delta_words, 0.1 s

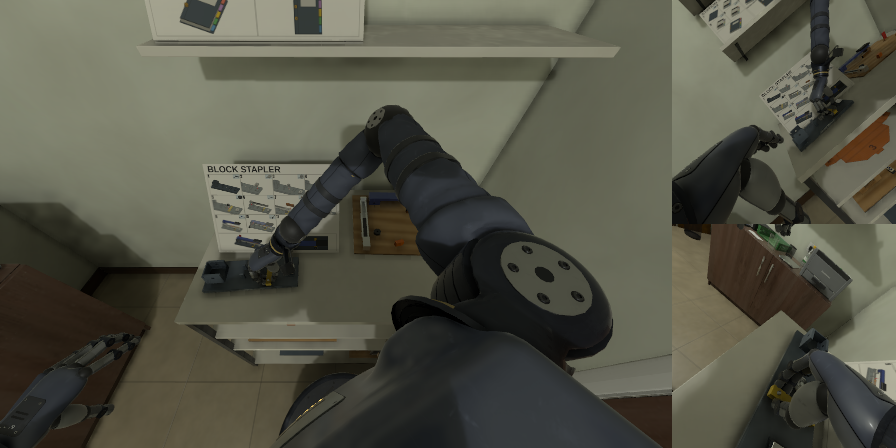R -207 630 320, 0 100 -5, -99 -1 -13, 11, tips 16 33 124, 24 59 125, 7 59 125, -10 43 56, -22 42 51. L -413 512 60, 7 91 42, -15 42 -89, 96, tips 15 12 123, 21 -106 124, 4 -106 125, -13 -107 122, -28 -104 102. Base. Head -41 49. Camera 1468, 0 76 65, 100 0 0

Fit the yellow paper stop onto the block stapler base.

R up 1 ccw 1 tipleft 3 close 10t501519493i498490496m499491496r500500500l501499501 L right 1 up 1 tipaway 0 B500500500
